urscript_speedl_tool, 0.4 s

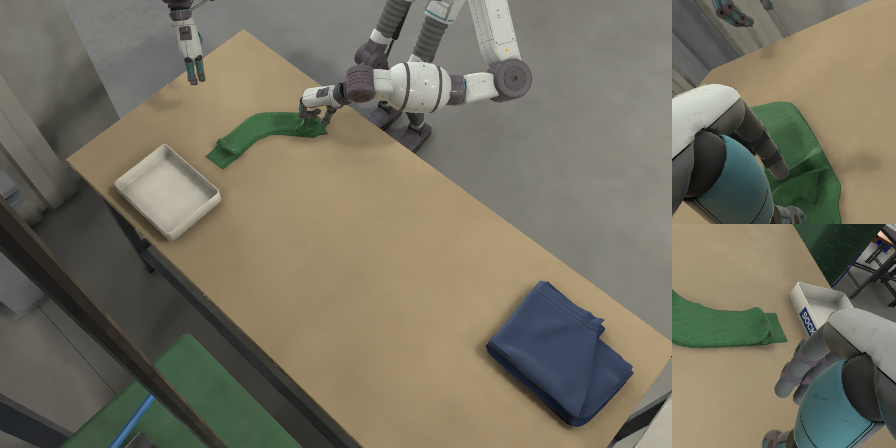R -461 1542 1405, -1 100 0, 12 0 -99, 36, tips 22 32 153, 30 87 154, 6 90 154. L -101 1627 1278, -13 99 2, 98 13 -14, 17, tips 21 -31 153, 23 -84 155, 8 -54 93. Base. Camera 1677, -2 88 48, 100 2 0

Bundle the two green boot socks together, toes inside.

speedl(in_tool([-0.022, -0.067, 0.001, 0.00, 0.01, -0.19]), a=5) # right
rq_move(170) # right
set_thumb([0.000, 0.004, -0.001]) # right
set_index([0.000, -0.003, 0.002]) # right
set_middle([0.000, -0.006, -0.001]) # right
speedl(in_tool([0.004, -0.003, 0.025, 0.03, 0.00, 0.00]), a=5) # left
rq_move(216) # left
set_thumb([0.000, 0.000, 0.000]) # left
set_index([0.000, 0.000, 0.000]) # left
set_middle([0.000, 0.000, 0.000]) # left
set_base([0.000, 0.000, 0.000])
